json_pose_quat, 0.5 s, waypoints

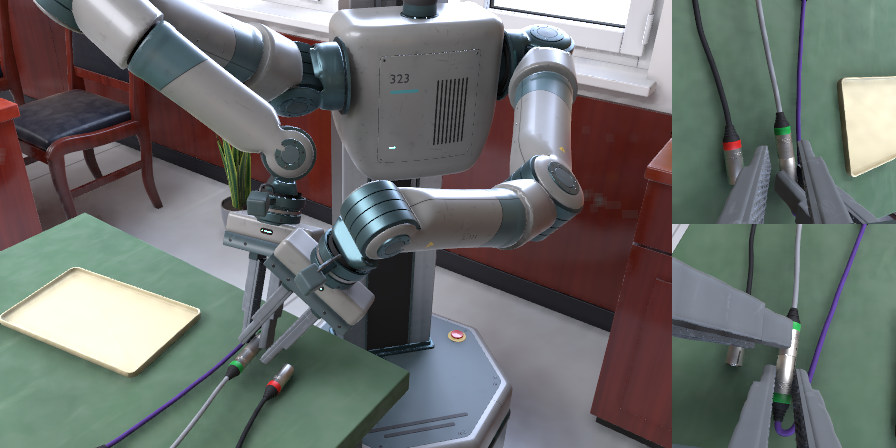R 497 -369 40, 33 -26 -91, -61 -79 0, 18. L 543 -370 66, -26 -54 -80, -50 -64 59, 28. Camera 1249 -421 659, -84 18 -51, 22 98 -1
{"right": {"position": [0.497, -0.369, 0.040], "rotation": [0.069, 0.925, -0.313, 0.203], "gripper": 0.018}, "left": {"position": [0.543, -0.370, 0.066], "rotation": [0.311, 0.904, -0.290, -0.046], "gripper": 0.028}}

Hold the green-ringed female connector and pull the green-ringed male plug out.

{"right": {"position": [0.496, -0.369, 0.040], "rotation": [0.070, 0.923, -0.316, 0.206], "gripper": 0.000}, "left": {"position": [0.532, -0.393, 0.033], "rotation": [0.313, 0.903, -0.291, -0.046]}}
